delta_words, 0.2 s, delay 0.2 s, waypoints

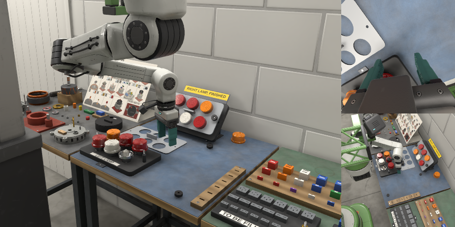R -3 521 1150, 5 100 6, 50 3 -86, 70. Base. Camera 613, 1 35 94, 100 -2 0

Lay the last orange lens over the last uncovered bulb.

R right 101 down 8 away 5 tipaway 2 ccw 12 tipright 2 B500499500
